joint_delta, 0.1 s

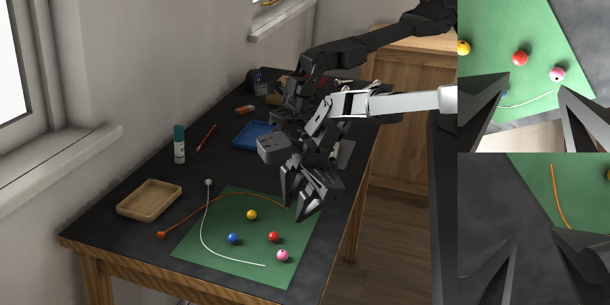R joints 44 44 58 -1 68 68, 482 -70 90, 14 11 -98, 39 91 16, 30. L joints 50 31 83 -18 60 97, 428 120 85, 28 9 -96, -62 78 -11, 42. Camera 308 840 570, 28 -84 -46, -94 -33 2

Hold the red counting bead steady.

R463554398537572464500 L518581398439579646500
